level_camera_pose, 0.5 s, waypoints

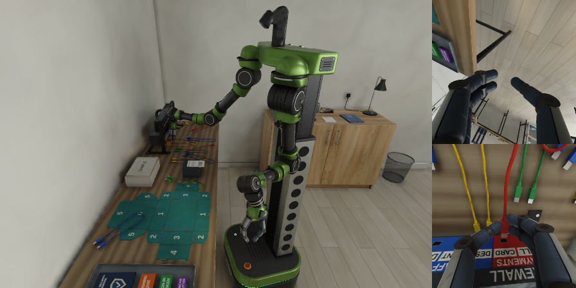R -354 840 1713, -11 99 -9, 11 -8 -99, 8, tips 0 -12 145, 12 12 146, -12 13 147. L 141 815 702, -24 88 -41, 93 33 16, 22, tips 0 20 146, 12 -19 147, -12 -19 147. Base. Camera 1706, 0 46 89, 100 1 0
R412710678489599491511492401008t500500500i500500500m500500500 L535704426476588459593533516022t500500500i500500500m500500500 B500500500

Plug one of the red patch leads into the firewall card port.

R408710678489599491510492401000t500508497i500494497m500492497
